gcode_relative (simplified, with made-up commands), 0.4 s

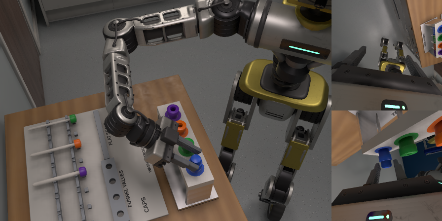R 424 -177 171, -15 83 -53, -98 -17 0, 37. L 307 149 382, 0 0 -100, 0 -100 0, 110. Base. Camera 848 -81 910, -57 -23 -79, -37 93 0

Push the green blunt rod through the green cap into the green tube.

T1 G91 G1 X-7.5 Y-37.7 Z26.6 A-7.9 B-3.5 C2.6 S37.4
